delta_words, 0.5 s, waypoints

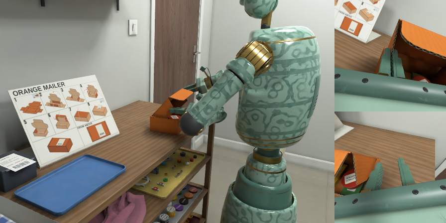R 110 384 1595, -91 38 14, 6 -23 97, 32. L 37 418 1341, -96 4 27, 26 -9 96, 2. Base. Camera 535, 1 30 95, 100 -3 0

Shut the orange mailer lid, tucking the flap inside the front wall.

R left 24 up 51 near 10 tipaway 14 ccw 28 tipright 33 open 20 L right 0 tipaway 0 open 1 B500500500
